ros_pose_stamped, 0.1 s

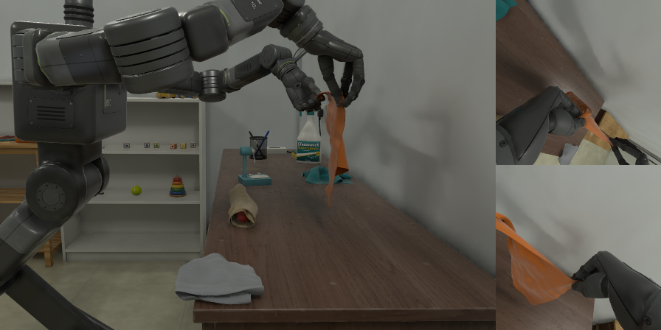R 589 -199 1093, 17 8 -98, 98 7 18, 0, tips 14 42 125, 25 50 126, 4 48 126, -13 47 121, -27 49 109. L 589 15 1095, 14 -98 -14, -52 -19 83, 0, tips 15 -41 124, 17 -53 126, 3 -48 125, -13 -47 122, -27 -49 110. Base. Camera 374 -993 1108, 4 98 -18, 100 -3 1
right_pose: {position: {x: 0.5890, y: -0.1992, z: 1.0929}, orientation: {x: 0.675, y: 0.732, z: 0.088, w: 0.035}}
right_gripper: {position: 0.0000}
right_thumb: {thumb_x: 0.0145, thumb_y: 0.0422, thumb_z: 0.1252}
right_index: {index_x: 0.0245, index_y: 0.0496, index_z: 0.1255}
right_middle: {middle_x: 0.0037, middle_y: 0.0483, middle_z: 0.1260}
right_ring: {ring_x: -0.0128, ring_y: 0.0468, ring_z: 0.1211}
right_little: {little_x: -0.0274, little_y: 0.0490, little_z: 0.1095}
left_pose: {position: {x: 0.5893, y: 0.0150, z: 1.0948}, orientation: {x: 0.736, y: -0.164, z: 0.230, w: 0.615}}
left_gripper: {position: 0.0000}
left_thumb: {thumb_x: 0.0154, thumb_y: -0.0412, thumb_z: 0.1245}
left_index: {index_x: 0.0172, index_y: -0.0528, index_z: 0.1261}
left_middle: {middle_x: 0.0034, middle_y: -0.0476, middle_z: 0.1246}
left_ring: {ring_x: -0.0125, ring_y: -0.0466, ring_z: 0.1218}
left_little: {little_x: -0.0271, little_y: -0.0492, little_z: 0.1096}
base: {forward: 0.0000, left: 0.0000, turn_left: 0.000}

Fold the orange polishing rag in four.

right_pose: {position: {x: 0.5889, y: -0.1993, z: 1.0931}, orientation: {x: 0.675, y: 0.732, z: 0.089, w: 0.035}}
right_thumb: {thumb_x: 0.0174, thumb_y: 0.0655, thumb_z: 0.1159}
right_index: {index_x: 0.0192, index_y: 0.0373, index_z: 0.1203}
right_middle: {middle_x: 0.0046, middle_y: 0.0416, middle_z: 0.1227}
right_ring: {ring_x: -0.0128, ring_y: 0.0467, ring_z: 0.1211}
right_little: {little_x: -0.0273, little_y: 0.0490, little_z: 0.1095}
left_pose: {position: {x: 0.5891, y: 0.0151, z: 1.0944}, orientation: {x: 0.734, y: -0.106, z: 0.206, w: 0.639}}
left_thumb: {thumb_x: 0.0175, thumb_y: -0.0620, thumb_z: 0.1153}
left_index: {index_x: 0.0193, index_y: -0.0367, index_z: 0.1200}
left_middle: {middle_x: 0.0043, middle_y: -0.0443, middle_z: 0.1226}
left_ring: {ring_x: -0.0126, ring_y: -0.0466, ring_z: 0.1218}
left_little: {little_x: -0.0275, little_y: -0.0496, little_z: 0.1095}
